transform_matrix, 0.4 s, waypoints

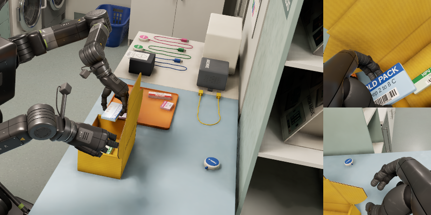R 631 -117 1104, -9 74 -67, 99 13 0, 30, tips 15 24 124, 23 69 125, 7 70 125, -10 40 66, -21 39 59. L 498 197 993, 2 1 -100, -99 -15 -2, 51, tips 16 -7 124, 24 -73 125, 7 -73 125, -10 -43 56, -22 -41 51. Base. Camera 1134 -1016 1853, -30 80 -52, 90 42 12
right matrix: -0.088 0.992 -0.094 0.631 0.665 0.129 0.735 -0.117 0.741 0.002 -0.671 1.104; gripper: 0.030; thumb: 0.015 0.024 0.124; index: 0.023 0.069 0.125; middle: 0.007 0.070 0.125; ring: -0.010 0.040 0.066; little: -0.021 0.039 0.059
left matrix: 0.150 -0.989 0.016 0.498 -0.989 -0.149 0.006 0.197 -0.004 -0.017 -1.000 0.993; gripper: 0.051; thumb: 0.016 -0.007 0.124; index: 0.024 -0.073 0.125; middle: 0.007 -0.073 0.125; ring: -0.010 -0.043 0.056; little: -0.022 -0.041 0.051
base: 0.000 0.000 0.000

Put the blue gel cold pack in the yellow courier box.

right matrix: -0.088 0.992 -0.095 0.631 0.665 0.129 0.736 -0.119 0.742 0.002 -0.670 1.104; thumb: 0.015 0.024 0.125; little: -0.021 0.040 0.059
left matrix: 0.256 -0.966 0.016 0.529 -0.967 -0.256 0.004 0.091 0.001 -0.017 -1.000 0.990; gripper: 0.036; thumb: 0.017 -0.027 0.122; index: 0.023 -0.063 0.123; middle: 0.006 -0.063 0.122; little: -0.021 -0.041 0.051
